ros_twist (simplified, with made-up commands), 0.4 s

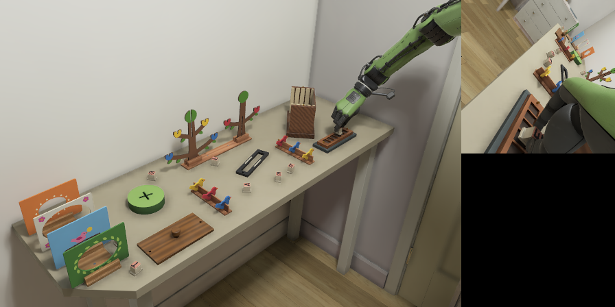R 97 -642 53, 15 -27 -95, 91 41 3, 4, tips 16 33 124, 16 60 125, 7 45 62, -10 43 56. Base. Camera 944 511 818, -30 -79 -54, -94 35 2

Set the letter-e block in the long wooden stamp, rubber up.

twist: {linear: {x: 0.000, y: 0.003, z: -0.026}, angular: {x: -0.10, y: -0.01, z: 0.00}}
gripper: {position: 0.000}
thumb: {thumb_x: 0.000, thumb_y: 0.000, thumb_z: 0.000}
index: {index_x: 0.000, index_y: 0.000, index_z: 0.000}
middle: {middle_x: 0.000, middle_y: 0.000, middle_z: 0.000}
ring: {ring_x: 0.000, ring_y: 0.000, ring_z: 0.000}
cmd_vel: {linear: {x: 0.000, y: 0.000}, angular: {z: 0.000}}
